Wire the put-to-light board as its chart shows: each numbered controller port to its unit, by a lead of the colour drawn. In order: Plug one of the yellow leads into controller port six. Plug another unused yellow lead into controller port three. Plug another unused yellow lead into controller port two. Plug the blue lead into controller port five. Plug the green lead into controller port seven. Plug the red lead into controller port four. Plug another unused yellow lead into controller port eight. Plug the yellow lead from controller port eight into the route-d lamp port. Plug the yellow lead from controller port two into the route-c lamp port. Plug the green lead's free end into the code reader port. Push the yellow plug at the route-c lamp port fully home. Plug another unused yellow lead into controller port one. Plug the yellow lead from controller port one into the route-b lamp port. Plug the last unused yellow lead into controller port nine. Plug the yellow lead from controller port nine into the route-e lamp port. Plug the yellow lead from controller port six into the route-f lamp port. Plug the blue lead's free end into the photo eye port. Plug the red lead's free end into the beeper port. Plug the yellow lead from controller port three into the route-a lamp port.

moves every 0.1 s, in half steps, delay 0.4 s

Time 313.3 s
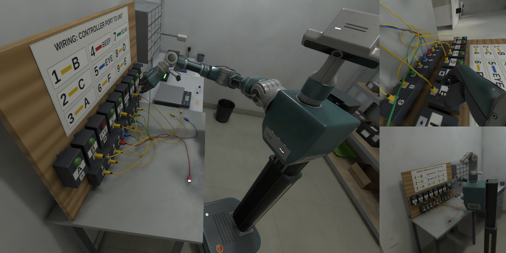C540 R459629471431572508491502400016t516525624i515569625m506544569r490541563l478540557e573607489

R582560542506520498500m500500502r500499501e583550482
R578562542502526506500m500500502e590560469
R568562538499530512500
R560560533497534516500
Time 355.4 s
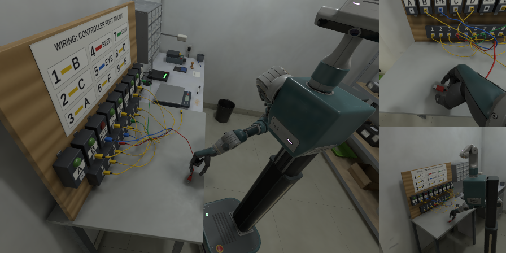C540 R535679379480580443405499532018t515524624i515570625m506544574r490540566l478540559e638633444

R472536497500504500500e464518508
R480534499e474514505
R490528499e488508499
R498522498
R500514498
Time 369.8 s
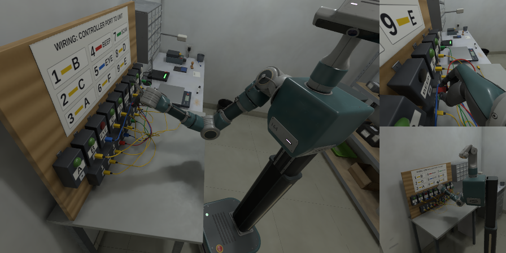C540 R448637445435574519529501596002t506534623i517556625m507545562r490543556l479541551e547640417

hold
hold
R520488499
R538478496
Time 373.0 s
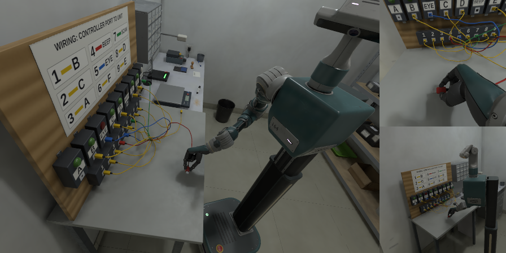C540 R526679379475577441407498538002t506534623i517556625m507545562r490543556l479541551e616633461

hold
R500506498
hold
hold
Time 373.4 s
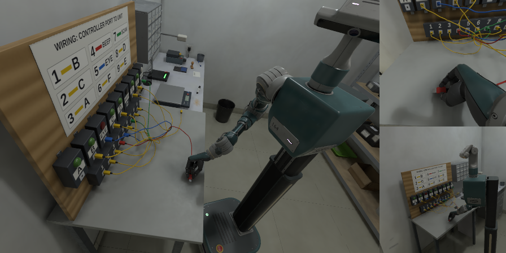C540 R528688377478576440406499533002t506534623i517556625m507545562r490543556l479541551e616634460

hold
hold
R498500498
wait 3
Rt506517495i502483493
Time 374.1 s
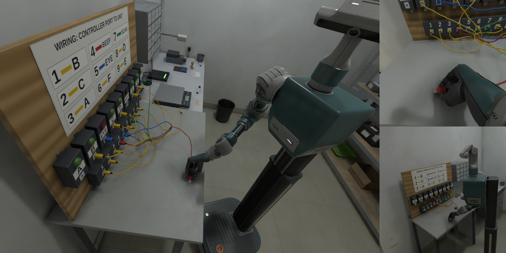C540 R528688377478576440406499533002t506534623i517556625m507545562r490543556l479541551e616635459

Rt500501500i500499500
R500500498t500499500i500501500
Rt501499500i501502500
Rt501499499i500501499
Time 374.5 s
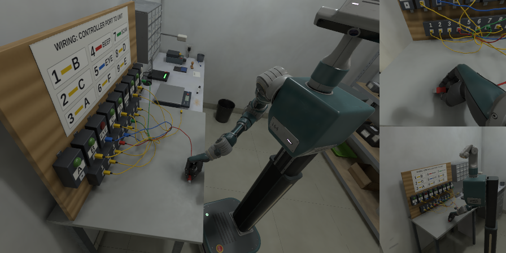C540 R528688377478576440406499533002t505534623i516557625m507545562r490543556l479541551e616635459

Rt501498500i500502500
Rt505492501i499509500m500499504r500498503l500500502
Rt508487501i499514500r500499503l500499503
Rt507491501i499511500m500499508r500498507l501498506
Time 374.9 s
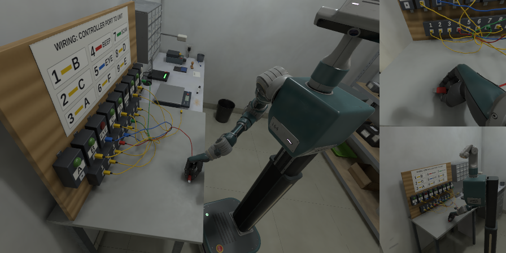C540 R528688377478576440406499533006t505531623i516559626m507545562r490543556l479541551e616635459

Rt505496501r500500504l500498505
Rm499500506r500499502l500500503
Rt502501500m499500504r500500502l500500502
hold
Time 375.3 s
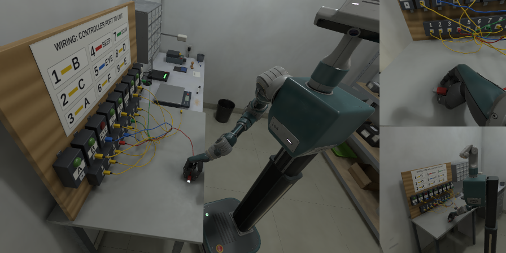C540 R528688377478576440406499533022t512520624i515571625m507544567r490542560l478540554e616635459

Rm500500502r500500502
Rr500500502l501500501
hold
hold
R500484498r500499501l500500501
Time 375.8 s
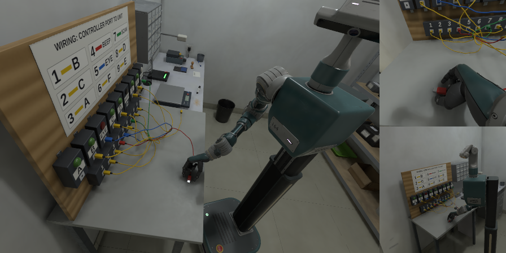C540 R528688377478576440406499533022t515521624i515573626m506543574r490541565l479539559e616635459

R502466498
R502458498
R500460500
R500468500
R500478498e491494513
R500488498
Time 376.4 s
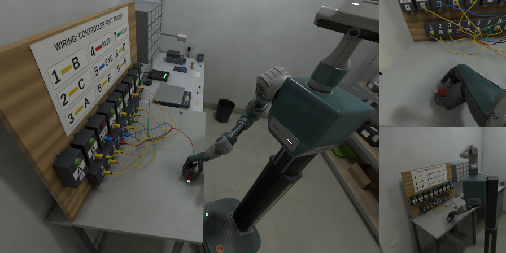C540 R528684377478576440406499533022t515521624i515573626m506543574r490540566l479539560e616634461

R500490498
hold
R500498498
hold
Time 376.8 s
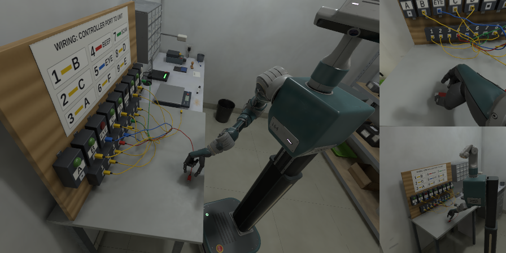C540 R528679377478577440406499533022t515521624i515573626m506543574r490540566l479539560e615633463

R500498498
hold
hold
hold
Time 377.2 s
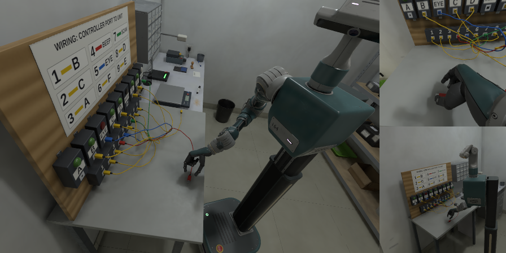C540 R528677377478576440406499533022t515521624i515573626m506543574r490540566l479539560e614633463

R514502501504500498500t500501500i500498500
R526504503506500498500t501509499i501490498m500500499r500500499l500500499
R528504503506500498500t500502500i500497500m500500501r500500501l500499500
R522504503t501507499i501492499m500500499r500500499l500500499
R514502501504500500500t499498501i499503501m500500501r500500501l501500500
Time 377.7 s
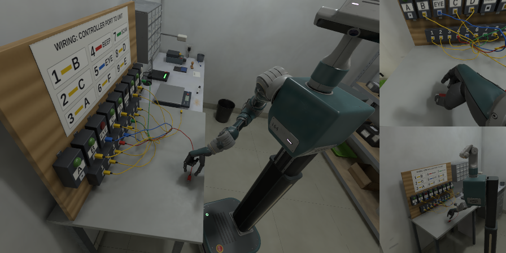C540 R528677377478577440406499533022t515521624i515573626m506543574r490540566l479539560e614632463

R508502500
R506502498
Rt500499500
hold
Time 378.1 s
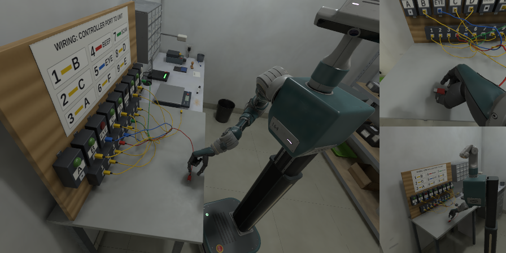C540 R533678379479579442406499533013t516527624i516566625m506543574r490540566l478539559e618631463

R500500500
hold
hold
hold
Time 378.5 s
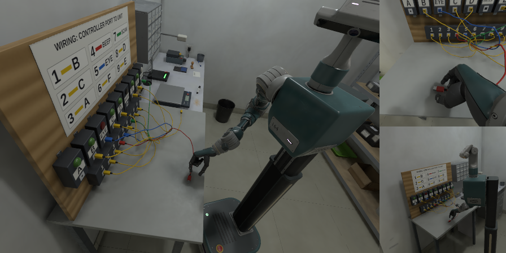C540 R534678379479580443406499533017t515524625i515570626m506543575r490540566l479539559e619631463

R490512497502494500500
R480524497502486500500
R472534499500482498500
R472536501500482498500e439492527
